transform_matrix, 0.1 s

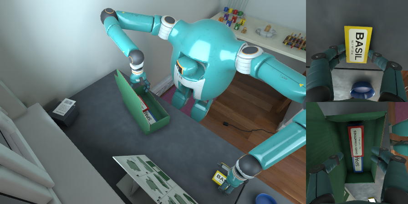R 357 -184 138, 1 0 -100, -94 33 -1, 68, tips 0 -43 146, 12 42 147, -12 42 147. L 444 438 17, 1 0 -100, -100 3 -1, 51, tips 0 34 145, 12 -34 146, -12 -34 146. Base. Camera 817 300 838, -50 -41 -77, -64 77 1
right matrix: -0.328 -0.944 0.012 0.357 -0.945 0.328 0.000 -0.184 -0.004 -0.011 -1.000 0.138; gripper: 0.068; thumb: 0.000 -0.043 0.146; index: 0.012 0.042 0.147; middle: -0.012 0.042 0.147
left matrix: -0.033 -0.999 0.006 0.444 -0.999 0.033 0.002 0.438 -0.002 -0.006 -1.000 0.017; gripper: 0.051; thumb: 0.000 0.034 0.145; index: 0.012 -0.034 0.146; middle: -0.012 -0.034 0.146
base: 0.000 0.000 0.000

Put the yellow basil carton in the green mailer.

right gripper: 0.069; thumb: 0.000 -0.044 0.146
left matrix: -0.033 -0.999 0.006 0.444 -0.999 0.033 0.002 0.437 -0.002 -0.006 -1.000 0.017; gripper: 0.036; thumb: 0.000 0.028 0.144; index: 0.012 -0.028 0.145; middle: -0.012 -0.029 0.146
